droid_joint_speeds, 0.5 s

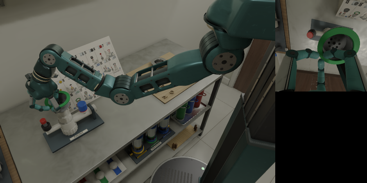R joints -10 53 75 17 -91 160, 651 130 218, 0 0 -100, -81 -59 0, 13, tips 0 -15 136, 13 8 136, -13 7 136. Torso joints 654. Base. Camera 171 529 783, 21 -70 -68, -96 -27 -2

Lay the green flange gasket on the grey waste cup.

[0.00, 0.00, 0.00, 0.00, 0.00, 0.00, 0.84, 0.000, -0.009, 0.000, 0.009, 0.006, 0.001, -0.008, 0.005, 0.001, 0.000, 0.000, 0.000, 0.000]
